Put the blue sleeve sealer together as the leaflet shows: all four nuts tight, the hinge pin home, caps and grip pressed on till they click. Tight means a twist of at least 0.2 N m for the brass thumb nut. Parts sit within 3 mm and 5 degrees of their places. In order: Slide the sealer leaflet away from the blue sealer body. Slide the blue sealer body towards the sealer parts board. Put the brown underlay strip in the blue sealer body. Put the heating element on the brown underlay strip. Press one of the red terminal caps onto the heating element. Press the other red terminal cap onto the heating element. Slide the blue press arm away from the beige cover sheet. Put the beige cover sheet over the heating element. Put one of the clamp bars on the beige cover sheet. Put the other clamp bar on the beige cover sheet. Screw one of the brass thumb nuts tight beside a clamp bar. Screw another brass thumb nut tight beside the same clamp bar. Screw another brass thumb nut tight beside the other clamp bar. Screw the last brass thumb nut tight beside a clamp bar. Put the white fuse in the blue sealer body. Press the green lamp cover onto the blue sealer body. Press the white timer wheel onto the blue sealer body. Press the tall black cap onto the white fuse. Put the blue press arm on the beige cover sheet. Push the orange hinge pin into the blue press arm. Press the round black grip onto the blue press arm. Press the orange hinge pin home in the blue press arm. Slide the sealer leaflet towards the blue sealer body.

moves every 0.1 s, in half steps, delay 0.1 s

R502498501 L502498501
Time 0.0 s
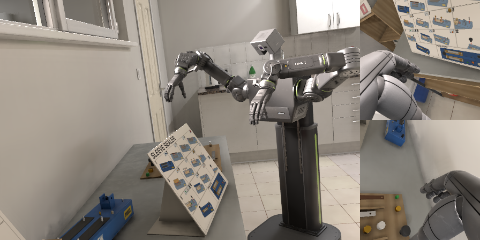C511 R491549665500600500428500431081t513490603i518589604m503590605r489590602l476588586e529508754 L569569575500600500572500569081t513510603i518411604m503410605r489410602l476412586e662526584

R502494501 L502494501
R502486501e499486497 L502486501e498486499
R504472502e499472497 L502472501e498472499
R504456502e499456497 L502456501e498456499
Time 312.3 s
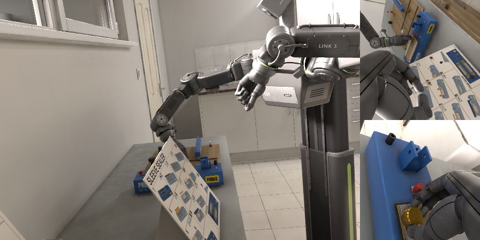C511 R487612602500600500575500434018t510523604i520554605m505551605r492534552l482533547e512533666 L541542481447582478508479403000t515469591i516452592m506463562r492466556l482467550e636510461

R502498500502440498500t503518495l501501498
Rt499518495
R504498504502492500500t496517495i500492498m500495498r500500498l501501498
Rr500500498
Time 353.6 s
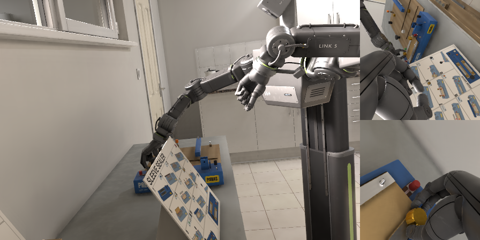C511 R455613604501600500404501473021t510522604i520556605m505556605r492535547l482535543e516541669 L541542481447582478508479403000t515469591i516452592m506463562r492466556l482467550e636509461

R498496502498404500500
R496496502498410500500t500499500i500501500
R496496502498410502500t501500500i500501500r500500502l500500501
R500496500498406500500t503502500i500498500m501500501r500499508l501498507
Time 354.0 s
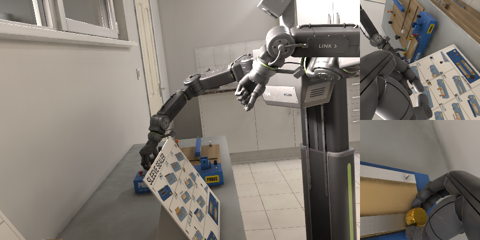C511 R455613604501600501438501422025t510521604i520558605m505558605r492535547l482535543e516536670 L540542480447582478508479403000t515469591i516452592m506463562r492466556l482467550e636509461

R502498500498394500500t503505500i500495500m501496501
R504498498498384500500
R504498498496440500500t501499500i500495500m500495500l500500502
R502498500498526500500t500501499i500498499m500499499
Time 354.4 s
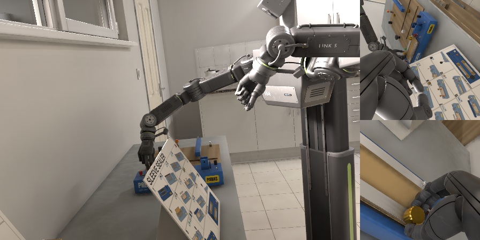C511 R455613604500600501493501400020t513523604i520555606m506556606r492534555l483533549e513543662 L540542481447582478508479403000t515469591i516452592m506463562r492466556l482467550e636509461

R502498502502588500500t500509498i499497499m500497498r500500499l500500499e519472558
R504498504500604500500t500516496i499496499m500496498r500500497l500500498
R504496502498598500500t502516496i499494498m499495498
R504498500498592500500i499492498m499494498l501500498
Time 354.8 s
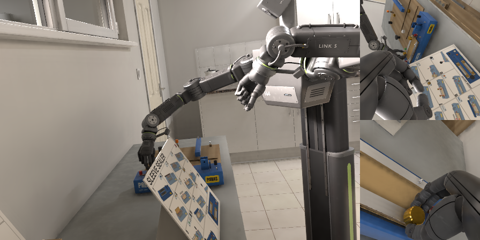C511 R455613604500600502466502406018t511524604i520555605m506553604r492534554l482533549e515540667 L540542481447582478508479403000t515469591i516452592m506463562r492466556l482467550e636509461

R504498498498588500500i499491497m499493497r500500498l501500498
R504496498498588502500r500500498
R504496498498598502500t504514496m500494498r500500498l500500498
R502496498500616502500
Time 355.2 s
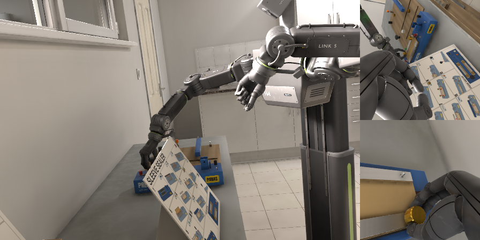C511 R455613604501600501423501436016t510525604i520554605m504553604r492534552l483533547e516536671 L540542480447582478508479403000t515469591i516452592m506463562r492466556l482467550e636509461

R502496498500632502500t505514496r500500498l500500498
R500496498500638504500t505513497e476538432
R500496498500584504500t502506499i499496499m500497499r500500499
R500496498500494504500t499500500i500501500m500501500r500500501l500500501
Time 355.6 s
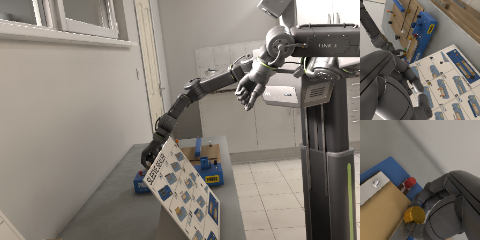C511 R455613605502600499400502504016t511525604i520554605m505553605r492533549l482533545e515542666 L540542481447582478508479403000t515469591i516452592m506463562r492466556l482467550e636509461

R500496498500414502500t500500499
R502498500500372500500t501499500i500502500m500502500e516468549
R502498502500372502500t500499500i500503500m500502500
R502498502498386502500t500498500i500503500m500502500e495458513
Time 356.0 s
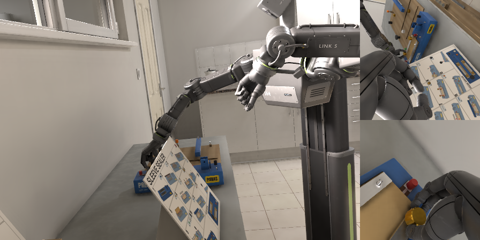C511 R455613604502600500402502479020t510522604i520555605m505555605r492533550l482533546e516540668 L540542481447582478508479403000t515469591i516452592m506463562r492466556l482467550e636509461

R500496502498404502500m500502500
R498496502498412502500
R496496500498412502500
R498496500498410500500t501500500r500500501l500500501e499548476
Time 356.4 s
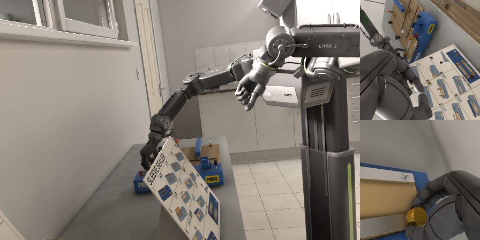C511 R455613604501600501434501425025t510521604i520558605m504558605r492533550l482533546e515534670 L540542480447582478508479403000t515469591i516452592m506463562r492466556l482467550e636509461

R500496500498402500500t502504500i500496500m501496500r500500505l500500504
R504498500498388500500t502502500i500495500l500500504
R504498498496390500500t502500500m501496500
R506498495496424500500i500499500m500496500
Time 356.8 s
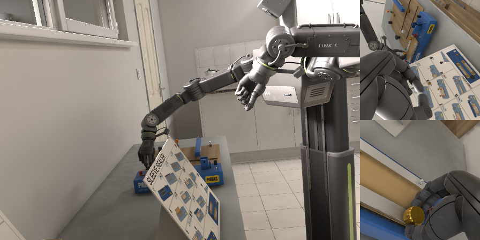C511 R455613604500600501485501401021t512522604i520556605m505555605r492533554l482533549e514542664 L540542481447582478508479403000t515469591i516452592m506463562r492466556l482467550e636509461

Rt501506499i499498499m500499499
R504498502t501512498i499496499m500497499r500500498l500500498
R502498504502498500500t501513497l501500498
R502498502t501512497i499495499m500496499r500500497
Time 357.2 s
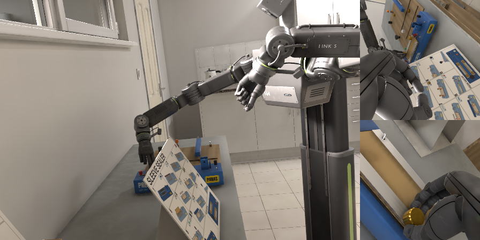C511 R455613604500600499518499402019t513522604i520554605m505553604r492533555l482533549e512545656 L540542480447582478508479403000t515469591i516452592m506463562r492466556l482467550e636509461

Ri499494498m499495498l501501498
Rt501511497i499493498r500500498l500500498
R504498500500504500500t501512497r500500498
R502498500500514500500m500496498r500500498l500500498
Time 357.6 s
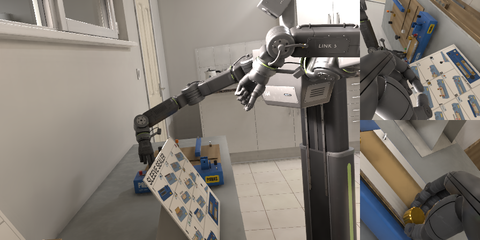C511 R455613604500600500518500402018t513523604i520554605m505552604r492533552l483534547e511545655 L540542480447582478508479403000t515469591i516452592m506463562r492466556l482467550e636509461

R502498500500538500500t501513496r500500498
R500498502500574502500r500500498l500501498e519480564
R502498502502602502500t502514496r500501498
R502498502500608502500l500501498
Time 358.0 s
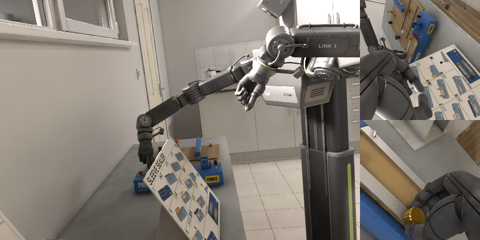C511 R455613604500600501498501400017t512523604i520553605m505552604r492533550l482534545e513544661 L540542481447582478508479403000t515469591i516452592m506463562r492466556l482467550e636509461

R502498502498602500500i499493498
R504498500496594500500
R504498500496592500500r499501499
R504498498498592500500
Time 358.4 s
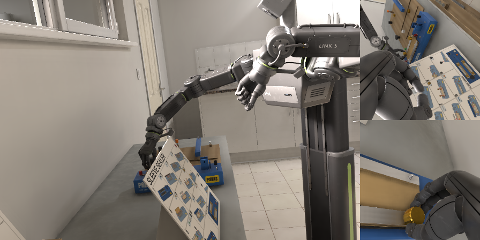C511 R455613604501600501440501420017t512524604i520554605m505553604r492534548l482535543e516537670 L540542480447582478508479403000t515469591i516452592m506463562r492466556l482467550e636509461

R502498500498602500500
R502498500500616502500t505512497m500495498r500501499
R500498500500628502500
R500498500500632502500
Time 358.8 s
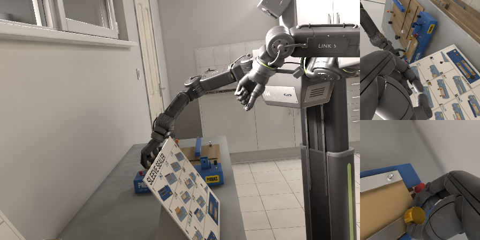C511 R455613604501600500406501466017t511524604i520554605m505553604r491535547l482535543e516539670 L540542481447582478508479403000t515469591i516452592m506463562r492466556l482467550e636509461

R502498500500578502500t502506499i499497499m500498499
R502498498502490502500t499501500i500501500m500501500r500499500e498496500
R502498500502412500500t499500500m500502500
R504498500502374500500t500499500i500502500m500502500
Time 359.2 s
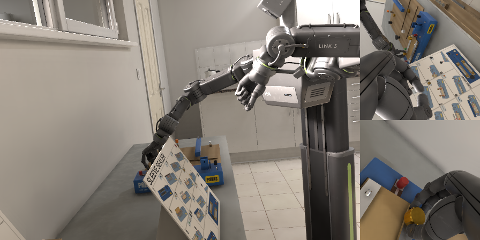C511 R455613604500600499401500514018t510523604i520554605m505553604r492536547l482535543e514544664 L540542480447582478508479403000t515469591i516452592m506463562r492466556l482467550e636509461

R502498502500374500500t500498499i500503500m500502500e510462535
R502498502498388500500
R498496504498404500500t500499500
R496496504498410502500
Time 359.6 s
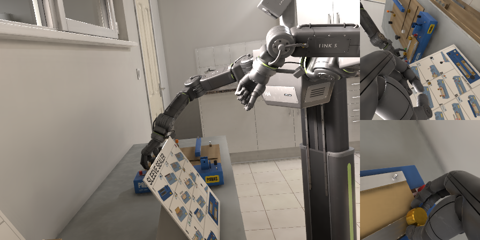C511 R455613604501600501416501445023t510521604i520557605m505557604r492535547l482535543e516537671 L540542481447582478508479403000t515469591i516452592m506463562r492466556l482467550e636509461

R496496502498412502500
R498496500498410500500t501500500i500501500r500500501l500500501
R502498498498400500500t503504500i500495500m501497501r500499508l500498507e489550453
R502498498498384500500t502505500
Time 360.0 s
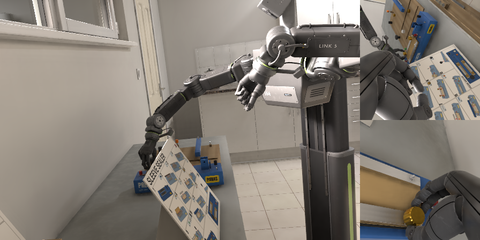C511 R455613604500600501456501410024t510521604i520558605m505557604r492535547l482535543e515538669 L540542481447582478508479403000t515469591i516452592m506463562r492466556l482467550e636509461

R504498498496412500500m500496501
R504498498498492500500t501501500i499499500m500499500
R504498502500566500500t501507498i499497499m500498499
R504498504502602500500t501513496i499495498m500496497r500500498l501500498
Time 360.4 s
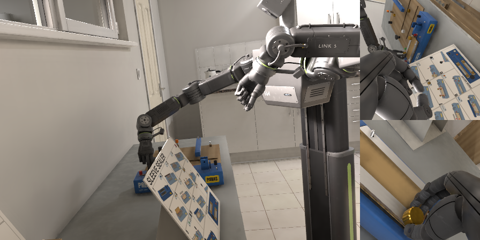C511 R454613604500600500502500400019t513522605i520554606m505553605r492534555l482533550e513544660 L540542480447582478508479403000t515469591i516452592m506463562r492466556l482467550e636509461

R504496504500604500500t502515496i499493498m500495498e514458549
R504498500498598500500m499494498r500500497
R504496498498594502500i499491498m499493498l501500498
R506496497498592502500r500500498
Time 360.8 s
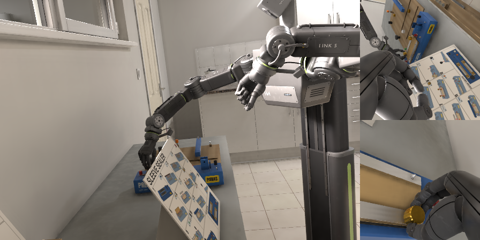C511 R455613605501600501445502416017t511525604i520554605m505553605r492534553l483533548e516538670 L540542481447582478508479403000t515469591i516452592m506463562r492466556l482467550e636509461

R504496498498602502500t504513496r500500498l500500498
R502496498498618502500
R502496498500632504500t506513497i498491497m500493497r500500498l500500498
R502496498500638504500
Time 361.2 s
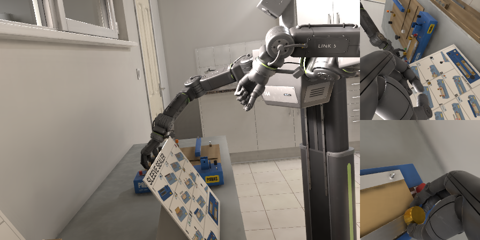C511 R455613605502600500407502462016t510525604i521554606m505553605r492534551l482533546e516539670 L540542481447582478508479403000t515469591i516452592m506463562r492466556l482467550e636509461

R500496498500590504500t503507499i499496499m500497499
R500496498500502502500t500501500i500501500m500501500r500500501l500500501
R502496498500420502500t500500499e510474537
R502498500500376502500t500499499i500502500m500502500
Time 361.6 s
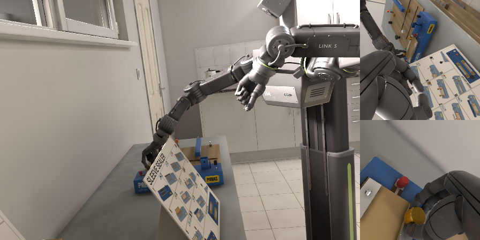C511 R455613604501600499401501516018t510523604i521554605m504553605r492533550l482533545e515544664 L540542480447582478508479403000t515469591i516452592m506463562r492466556l482467550e636509461

R504498502500372502500t500499499i500502500m500502500
R502498502498384502500t500497500i500503500m500502500e500462518
R500496500498400500500i500503500m500502500
R496496502498408502500t500499500
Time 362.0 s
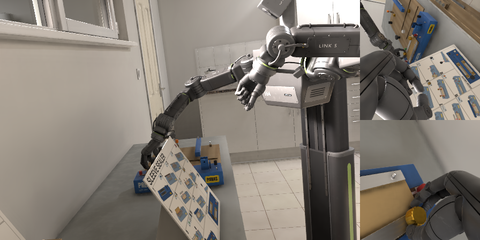C511 R455613604501600501416501447022t510522604i521556606m504556605r492533551l482533546e516538671 L540542481447582478508479403000t515469591i516452592m506463562r492466556l482467550e636509461

R496496500498410502500m500502500
R498496500498408502500i500501500r500500501l500500501
R502496500498400500500t502504501i499494500m501496500r500500505l500500504
R502498500498384500500l500500504
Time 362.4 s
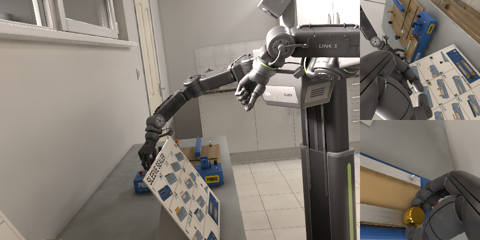C511 R455613604500600501456501410025t510521604i521559606m504558605r492533551l482533546e515538669 L540542480447582478508479403000t515469591i516452592m506463562r492466556l482467550e636509461

R504498498496390500500i499494500
R504498496496426498500t501498500i500499499m500495500
Rt501506498i500496498m500499499
Rt501513496i499494498m500497498r500500498l500501498
